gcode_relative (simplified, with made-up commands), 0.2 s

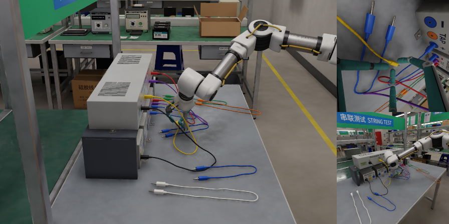R 757 -271 798, 16 -55 -82, 23 -79 57, 25, tips 0 -16 168, 18 10 199, -17 10 199. Base. Camera 736 1152 1460, 4 -92 -40, -100 -4 0

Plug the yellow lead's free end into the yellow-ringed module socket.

G91 G1 X0.4 Y0.6 Z-3.7 A0.0 B0.0 C0.0 S24.9
